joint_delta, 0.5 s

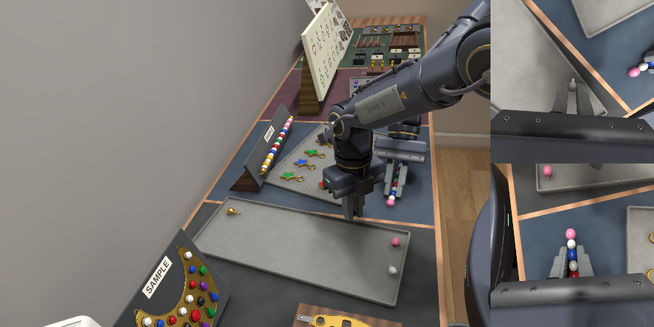R joints 37 35 57 125 -26 34 -57, 350 -46 856, -2 57 -82, 100 4 0, 15. L joints -29 24 -8 109 -17 55 -6, 399 97 890, 0 -2 -100, -62 -79 2, 12. Torso joints 426. Base. Camera 205 719 1440, 49 -69 -53, -85 -50 -14

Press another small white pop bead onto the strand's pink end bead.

R499500499500499500501485 L481509610541458501245488 B500500500
